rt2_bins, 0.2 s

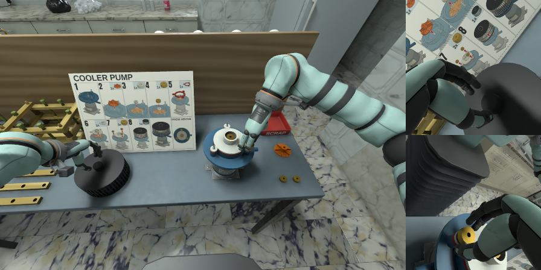R 431 -152 181, 1 0 -100, -69 72 -1, 31, tips 12 18 105, 20 61 105, 6 62 105. L 440 330 103, 0 0 -100, -99 17 0, 36, tips 13 -15 104, 20 -63 105, 5 -63 105. Base. Head -2 41. Camera 150 -3 551, 65 -3 -76, -4 -100 1

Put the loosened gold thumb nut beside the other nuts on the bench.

0 127 128 128 129 128 44 170 128 131 128 128 126 129 128 125 128 128 128 128 128 128 128 141 128 128 128 128 128 128 128 128 128 128 128 128 128 128
